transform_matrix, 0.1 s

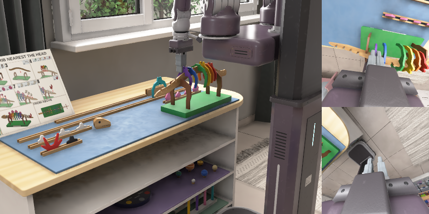R 145 -440 1008, 0 0 -100, -47 -88 0, 16. L 349 43 918, 0 0 -100, -1 -100 0, 5. Base. Camera -695 1237 1280, 66 -68 -31, -72 -69 -2
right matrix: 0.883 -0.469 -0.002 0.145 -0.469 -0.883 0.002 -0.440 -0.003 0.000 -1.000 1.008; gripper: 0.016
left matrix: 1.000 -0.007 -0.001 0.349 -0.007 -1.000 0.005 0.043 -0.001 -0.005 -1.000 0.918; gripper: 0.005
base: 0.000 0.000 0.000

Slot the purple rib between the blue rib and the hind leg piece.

left matrix: 1.000 -0.007 0.001 0.348 -0.007 -1.000 0.004 0.043 0.001 -0.004 -1.000 0.914; gripper: 0.000
